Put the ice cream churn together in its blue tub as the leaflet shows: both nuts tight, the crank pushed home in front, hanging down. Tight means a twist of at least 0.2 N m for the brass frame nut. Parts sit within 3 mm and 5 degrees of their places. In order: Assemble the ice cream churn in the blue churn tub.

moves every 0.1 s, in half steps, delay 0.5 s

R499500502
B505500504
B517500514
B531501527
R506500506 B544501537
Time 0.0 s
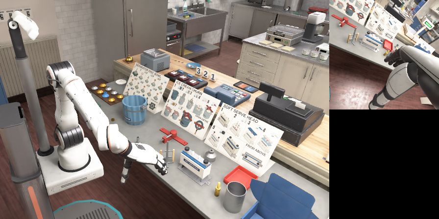C532 R489702455500600500586500552136t521485675i530648677m506649678r482650673l460647646e399617512

B552501543
B555502546
B550502543
B542502537
B529501526
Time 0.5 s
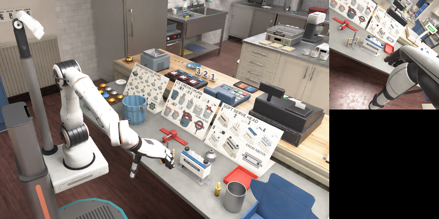C532 R503702470501600500581499558136t521484675i530648677m506649678r482650673l460647646e409617520

B514500512
hold
hold
hold
hold
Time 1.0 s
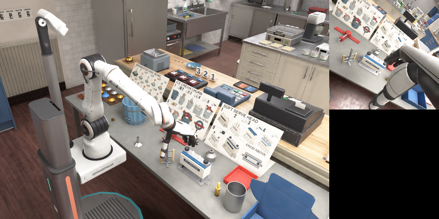C532 R529702503500600499572501569136t521484675i530649677m506649678r482650673l460647646e428617538

hold
hold
hold
Ri499500500m500495500r500499500
Ri496500500m500466496r500478502l501493503
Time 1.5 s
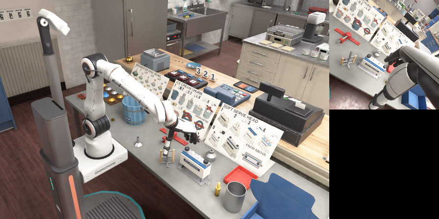C532 R529702504500600500572500570136t521484675i530649677m506649678r482650673l460647646e429617539

Ri494500500m501430471r500439488l503462509
Ri493500499m502428444r503414448l509419487
Rm503456440r503436427l509419448
Rm502484464l505454435
Rr501497477l501491457
Rm500498493l499504485
Rr501500497l500502495
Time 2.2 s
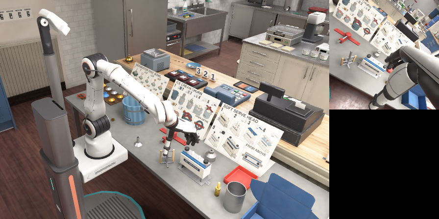C532 R529702504500600500572500570114t521484675i525648677m506591660r482601667l462619654e429617539

R501496501r500500497l501500497
R507492498t500501500i499500500r500501495l501500498
R535490489500512500500t500507501i500497500l501500499
R568490476500526500500t500509501
R587496471500540500500t499509501i500496500
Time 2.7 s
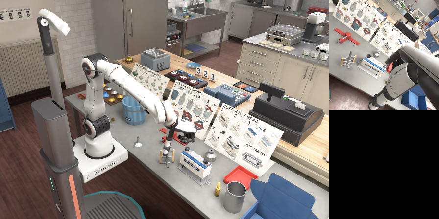C532 R529702504500600500572500570097t521484675i522643678m509562607r486556599l469556587e429617539

R592504471499550499500t500507500i500495500
R587510474497552497500t500507501i500493501m500500499r500500499l500500499
R581512474498552496500t500501500i500500499l501500500
R575512477497550494500t499500500i500500499
R567512480497546494500t500499500i500501500
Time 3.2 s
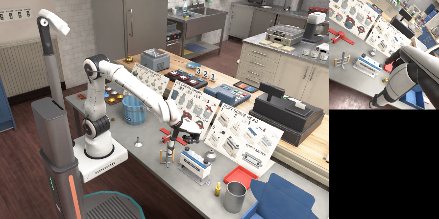C532 R539700500499600500581500559087t522492676i521640678m508562606r486557594l470555585e435618535

R560514482496544496500
R556514483496540496500
R552514485496538496500
R548514487496538496500
R543514488497536497500
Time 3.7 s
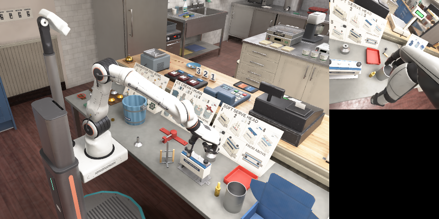C532 R564704492498600502599502511080t521498677i521635678m508562605r486557594l470555585e444621532

R542516487497536497500
R541516488497536497500
R541516488497536497500
R541518488496538499500
R539522490496540499500
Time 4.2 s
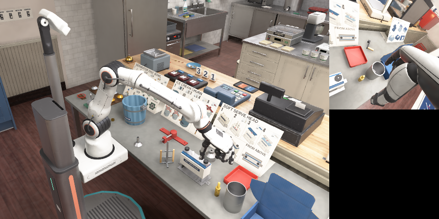C532 R577708487499600501597501477079t521498677i521635678m508562605r486557594l470555585e453624531

R542524490496546499500
R541530488496552499500
R541540488497560500500
R536548490497566500500
R520560496496562499500
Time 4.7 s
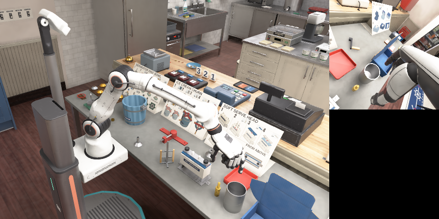C532 R589713484499600501584501445079t521498677i521635678m508562605r486557594l470555585e464629530

R501568501496552499500
R493554505497532500500
R493536505499512501500
R494514503
R494504500
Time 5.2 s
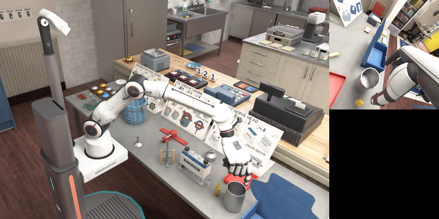C532 R599724481500600501542501409079t521498677i521635678m508562605r486557594l470555585e483644531

hold
hold
hold
hold
hold
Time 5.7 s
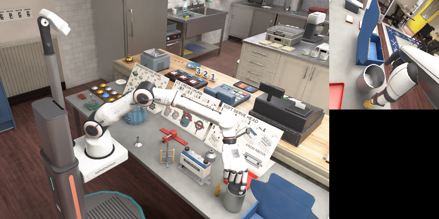C532 R599735481500600500524500403079t521498677i521635678m508562605r486557594l470555585e487648532

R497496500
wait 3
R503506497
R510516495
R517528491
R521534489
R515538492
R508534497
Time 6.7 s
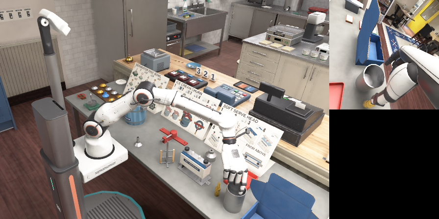C532 R599736481500600500524500403079t521498677i521635678m508562605r486557594l470555585e487648532

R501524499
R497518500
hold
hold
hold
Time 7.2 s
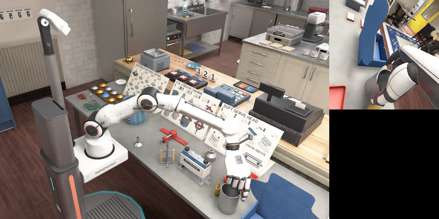C532 R604745479499600500524500403079t521498677i521635678m508562605r486557594l470555585e493656530

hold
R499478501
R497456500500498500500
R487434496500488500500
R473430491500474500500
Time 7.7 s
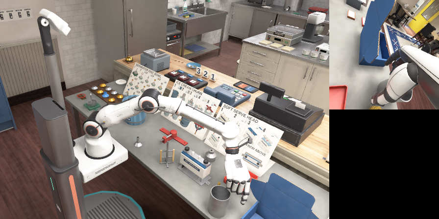C532 R604748479500600500524500403079t521498677i521635678m508562605r486557594l470555585e493656530

R457432485500456500500
R444444481500442500500
R441456481501440499500
R447466484503446500500
R457478485503456500500
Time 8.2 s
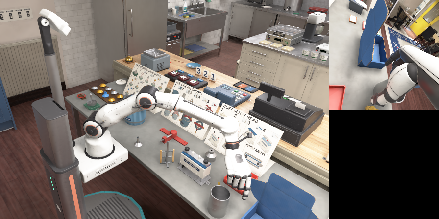C532 R601736478500600500534500406079t521498677i521635678m508562605r486557594l470555585e487648530

R463486487501462499500
R466492490503466500500
R470496491503468500500
R474504493503470500500
R477510492503470500500
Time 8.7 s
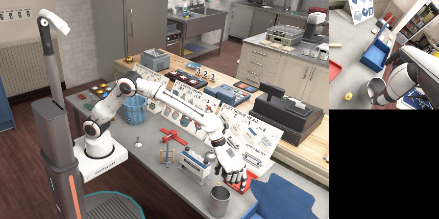C532 R588725473500600499576500435079t521498677i521635678m508562605r486557594l470555585e467632527

R480522492503474500500
R483536495501478499500
R490540499501486499500
R494534500
R497520500
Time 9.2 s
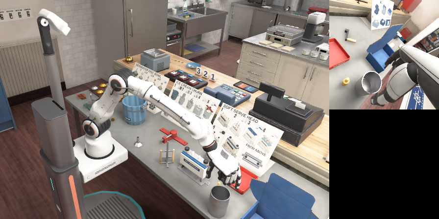C532 R580726470500600499593500464079t521498677i521635678m508562605r486557594l470555585e461629524

hold
hold
hold
hold
hold
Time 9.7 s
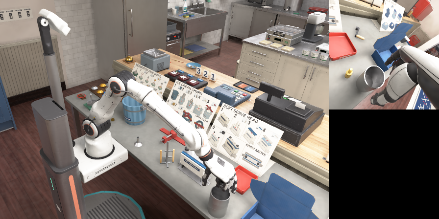C532 R578734470500600500596500472079t521498677i521635678m508562605r486557594l470555585e462630521

R499498504
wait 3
R503508503
R510520504
R516534506
R519540506
R514542505
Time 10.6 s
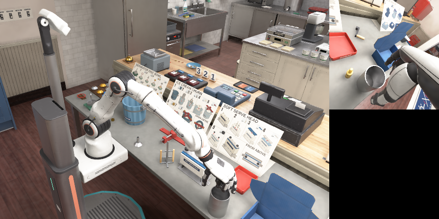C532 R578734470500600500596500471079t521498677i521635678m508562605r486557594l470555585e462630522

R507538504
R501528501
R499518501
R499506501
hold
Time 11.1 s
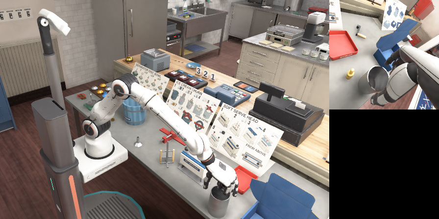C532 R582742471500600500596500472079t521498677i521635678m508562605r486557594l470555585e467634520

hold
hold
Rt500501500i500499500
Rt500507500i500493500
Rt500511500i500490500
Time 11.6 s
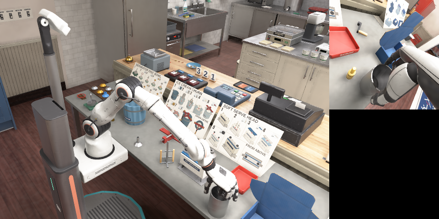C532 R583748471500600500596500471079t521498677i521635678m508562605r486557594l470555585e469636519

Rt500510500i500490500
Rt500510500i500490500
Rt500498500i500490500
Rt500501500i500500499
Rt500514500i501488500m500500497r500501497l500500498
Rt501531498i502477498m500500495r500500496l500500496
Rt502536496i503468497r500500496l501500496
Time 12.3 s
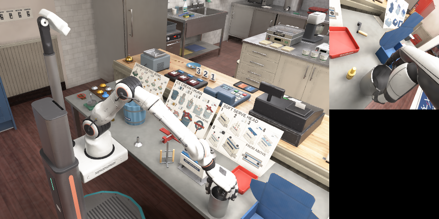C532 R583748471500600500596500471062t522509677i521622678m508562605r486557594l470555585e469636519

Rm501500495r500500496l501501496
Rt503538495i503464495m501500496r500500496l501501496
Rt503537495m500500496r500501496
Rm500500496r500501496l500501497
Rm500500496r500501496l500501497
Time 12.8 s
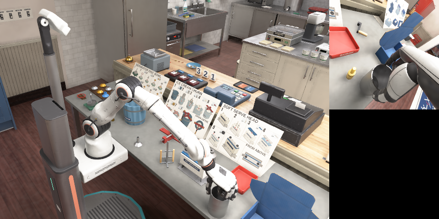C532 R583748471500600500596500471058t521511677i522620678m509562601r486557590l470556581e469636519

R499494501m500500496r499501496l500501497
R499478501m500501496l500501497
R499452501r499502498
R499412501
R499382501m500501499r500502499l500501499
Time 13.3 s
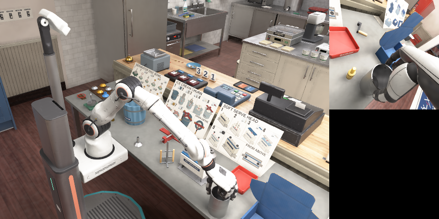C532 R583748471500600500596500471058t521512677i522620678m509562593r486558583l470558575e469636519

R502372504
R502382513501498501500r500502499
R498396541501494501500
R489412571501490501500
R474432596499488501500
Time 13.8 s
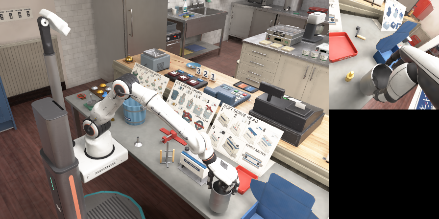C532 R583731471501600499596499471058t521512677i522620678m509563590r486560580l469559573e464631522

R464446608499484501500
R455458611501482501500
R451466613503484503500
R447472611503484503500
R444474611501484501500
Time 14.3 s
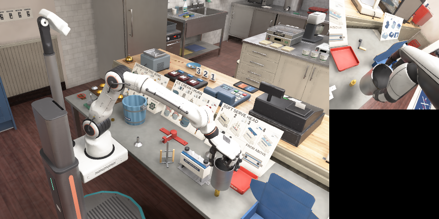C532 R581706486501600499597499478059t521512677i522620678m509564589r486561580l469559572e454624530

R441476612501484501500
R441478612503484503500
R442480610503484503500t504536495i502463495
R440482610503484503500
R437484610503484503500
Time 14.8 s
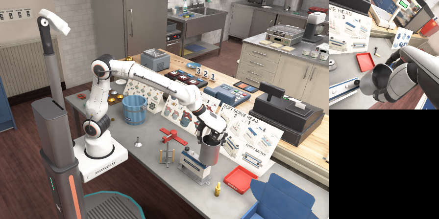C532 R566697519501600499600499494059t521512677i522620678m509564589r486561580l469559572e435618541

R435486612503484503500
R435488609503484503500
R435488609503484503500
R433490609503484503500
R434490608503484503500
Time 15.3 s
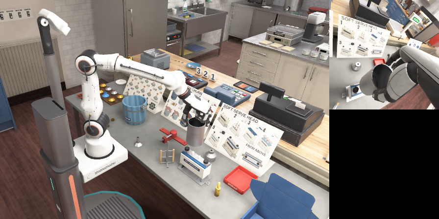C532 R551693546501600499600499507059t523512677i521620678m509564589r486561580l469559572e415617546

R433492609503484503500
R432492606503484503500
R430494606503484503500
R430494606503484503500t501537495
R430496606503484503500
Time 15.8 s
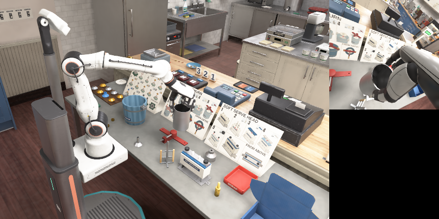C532 R533690576501600499598499522059t523512677i521620678m509564589r486561580l469559572e401619541

R429496604503484503500
R428498602503484503500
R425500605503482503500
R425502605503482503500
R424502604503484503500
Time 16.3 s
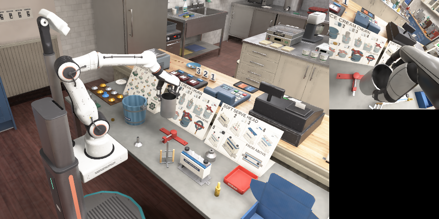C532 R514689605501600499593499535059t523512677i521620678m509564589r486561580l469559572e399620531

R424502601503482503500
R422506597503482503500
R419508597503482503500
R418512596503482503500
R416518591503480503500
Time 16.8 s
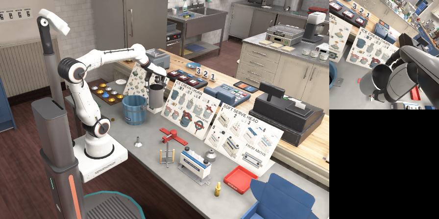C532 R491689636501600499586499550059t523512677i521620678m509564589r486561580l469559572e408619528

R416524583503480503500
R429530563503486503500
R446536538503490503500t500536495
R471530517
R489518503
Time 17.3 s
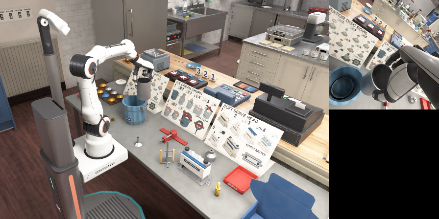C532 R469693661501600499576500564059t522512677i521620678m509564589r486561580l469559572e418617537

R499508499
hold
hold
hold
hold
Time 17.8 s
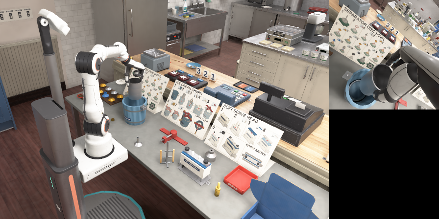C532 R459700669501600499572500569059t521512677i521620678m509564589r486561580l469559572e420616543

hold
R503498494
hold
R501496496t503536495
hold
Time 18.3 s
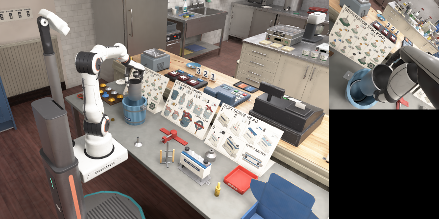C532 R459701669500600500572500569059t521512677i521620678m509564589r486561580l469559572e420616543

hold
R497514497
R494534497
R493558499
R494576497
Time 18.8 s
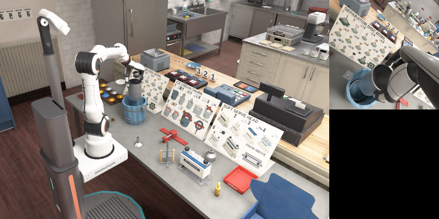C532 R459701669500600500572500569059t521512677i521620678m509564589r486561580l469559572e420616542

R497590497
R500594497
R500592497
R501586496
R501570496
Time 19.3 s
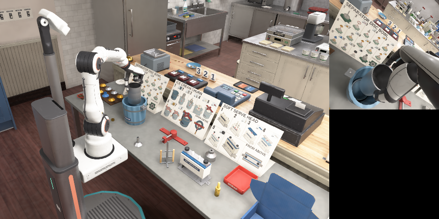C532 R457713669500600500572500569059t521512677i521620678m509564589r486561580l469559572e420616546

R500554497
R500536497
R501522496501500499500
R501512496
R500506497
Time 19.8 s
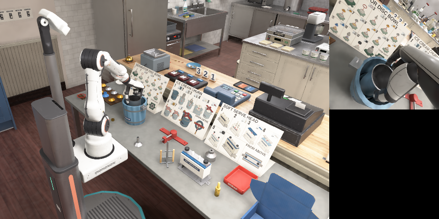C532 R457738669500600499572500569059t521512677i521620678m509564589r486561580l469559572e422617557

hold
hold
R501500499t502528497i502472497
Rt501509500i501490500
R500500497t500499500i500501500
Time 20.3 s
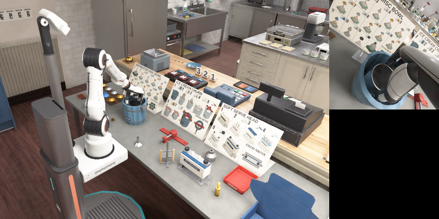C532 R457745669501600500572499569059t521512677i521620678m509564589r486561580l469559572e423618561

Rt500499500i500501500
Rt500499500i500502500
Rt500498500i500501500
Rt500495500i500504500m500499502r500499502l500499502
Ri500505500m500499508r500500505
Rt501495500i500503500m500497510r500497508l501497507
Rt501495500i501500500m500499510r500498505l501499504
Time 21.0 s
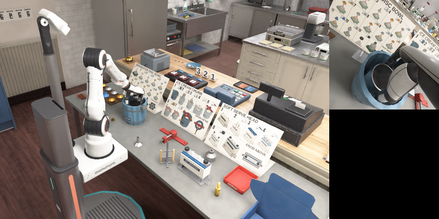C532 R457745669501600500572499569063t521510677i521623678m509564589r486561580l469559572e423618561

Ri500499500m500500507r500496506l501498507
Rt501495499m500501505r500498505l501499506
hold
Rr500500503
Rm500500501r500501502l500500501
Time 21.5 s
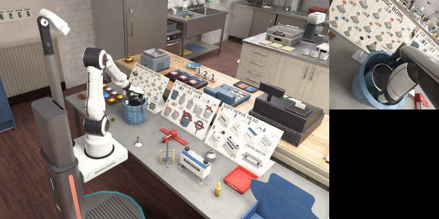C532 R458745669501600500572500569066t521507677i521627678m509561600r486559587l469557578e423618562

R498496496t501494499
R498486496
R497472497
R497450497t501493499l501500500
R497434497
R500434497t500500501
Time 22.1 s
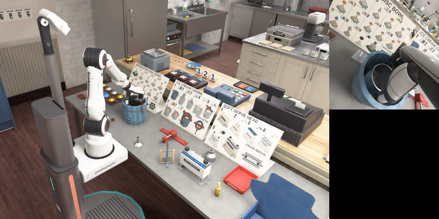C532 R458745669501600500572500569065t521508677i521627678m509562605r486557593l469556584e423618562

R501444499t499503501
R501460499t499504501
R501474499
Rt500502500
hold
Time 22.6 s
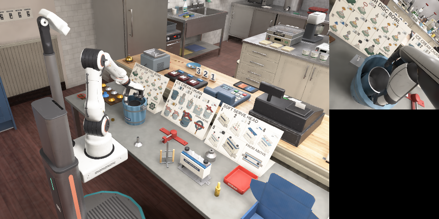C532 R457734669501600501572499569071t522502676i521627678m509562605r486557594l470556584e422617554

hold
hold
hold
Rt500497500i502503501m499500506
Rt500491500i505509501m498501528
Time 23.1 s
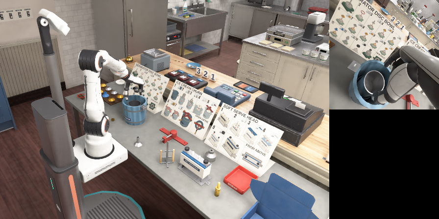C532 R457726669501600500572499569067t522506677i521627678m509562605r486557594l470556584e421617551

Rt500483500i508513501m498530559
Rt500482499i508513500m500576562
Rt500488498i507510498m502573538
Ri504507498m502547510
Rm501522500
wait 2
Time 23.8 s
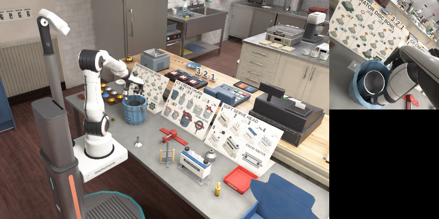C532 R457727669501600500572499569107t521489677i529642679m507594668r486557594l470556584e421617551

hold
R503476500t500507502i500497501m500498500
R508454500t500513501i500492501m500492500
R528436490500496500500t500515501i500488501m500488500
R546430480500490500500t500511500i501489500m500488500
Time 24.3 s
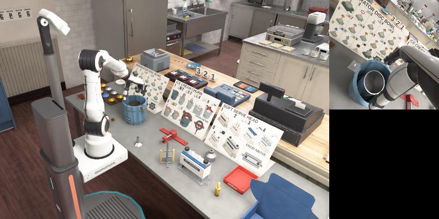C532 R457727669501600500572499569136t521484675i533649677m509648678r486557594l470556584e421617551

R556442462500486500500t500510500i501490500m500488500
R560460449500482500500t500512500i500490500m500488500
R557476444500482500500t500512500i500490500m500488500
R554484444500482500500t500510500i500490500m500488500
R547492443500484500500t500509500i500490500m500488500
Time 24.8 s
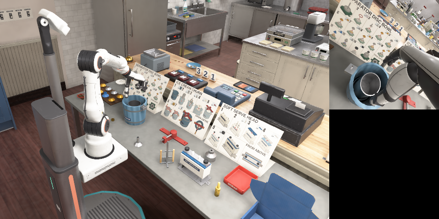C532 R462716668501600500571499571118t522499677i533637678m509639678r486557594l470556584e420616545

R544494443500486500500t500509500i500489500m500488500
R543496442497486500500t500509500i500489500m500488500
R543498442497484500500t500509500i500488500m500488500
R540502442499484499500t500509500i500487500m500488500
R540502439499486499500t500509500i500488500m500495500
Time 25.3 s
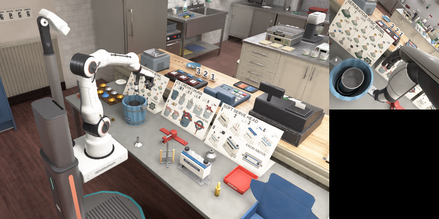C532 R477708654500600501558499582083t522515677i534621678m509619678r486557594l470556584e414617535

R541504435500486500500t500508500i500493500m500495500
R542506430499484501500t500504500
R543508423497482500500t500500499i500498500m500499500
R546508420497480500500t500505499i500496499m500497499r500500499l500500499
R547512413497480500500t500502500i500500499m500499500r499500500l500499500
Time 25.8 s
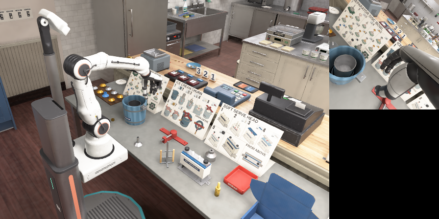C532 R488708639500600501546499589050t522530677i534601679m509600678r486557594l470556584e408618534

R548514406497480500500i500501500r500500501
R549516399497476500500r500500501l500500501
R551520392496474502500
R549524387494476503500
R545524386496476502500
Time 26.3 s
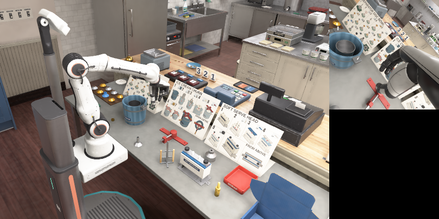C532 R502710616501600502528498596036t522538676i534594678m509596678r486557593l470556584e407617540

R540526385494474500500
R537528382493472502500
R532530383494470503500
R523532386494472503500
R509532402493478502500
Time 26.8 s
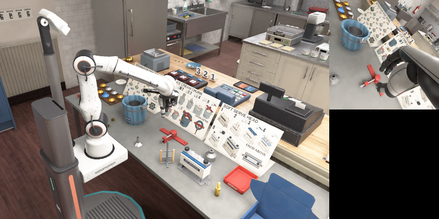C532 R515714587501600503506497600038t522537677i534596678m509596678r486557594l470555585e421616546

R498530425493482502500
R494522456
R496514483
R497506497496498502500
hold
